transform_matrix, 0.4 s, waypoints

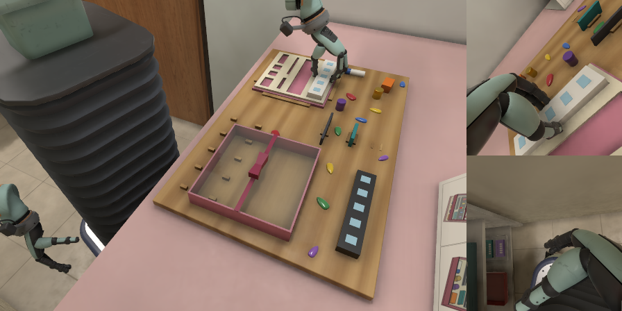R 135 -235 552, 67 57 -47, -5 -60 -80, 81, tips 13 -10 103, 18 89 104, 3 90 105. L 388 442 843, -2 -1 -100, -96 -28 2, 29, tips 13 -17 105, 18 -58 106, 3 -59 105. Base. Camera 661 -176 1255, -47 48 -74, 74 68 -2
right matrix: 0.739 -0.051 0.672 0.135 -0.561 -0.599 0.572 -0.235 0.373 -0.799 -0.471 0.552; gripper: 0.081; thumb: 0.013 -0.010 0.103; index: 0.018 0.089 0.104; middle: 0.003 0.090 0.105
left matrix: 0.285 -0.958 -0.022 0.388 -0.959 -0.285 -0.011 0.442 0.005 0.024 -1.000 0.843; gripper: 0.029; thumb: 0.013 -0.017 0.105; index: 0.018 -0.058 0.106; middle: 0.003 -0.059 0.105
base: 0.000 0.000 0.000

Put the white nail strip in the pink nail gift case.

right matrix: 0.739 -0.051 0.671 0.135 -0.561 -0.598 0.572 -0.235 0.372 -0.800 -0.471 0.552
left matrix: 0.285 -0.958 -0.022 0.389 -0.959 -0.284 -0.010 0.442 0.004 0.024 -1.000 0.841; gripper: 0.014; thumb: 0.014 -0.024 0.104; index: 0.018 -0.053 0.104; middle: 0.003 -0.057 0.105
